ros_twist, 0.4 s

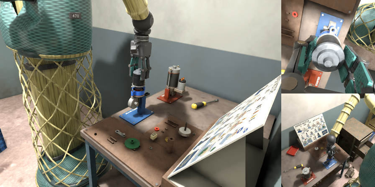R 501 123 217, 0 0 -100, -100 -1 0, 55. Base. Camera 1003 -466 490, -57 69 -43, 75 66 6

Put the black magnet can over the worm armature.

twist: {linear: {x: 0.000, y: 0.001, z: -0.030}, angular: {x: 0.00, y: 0.00, z: 0.00}}
gripper: {position: 0.045}
cmd_vel: {linear: {x: 0.000, y: 0.000}, angular: {z: 0.000}}
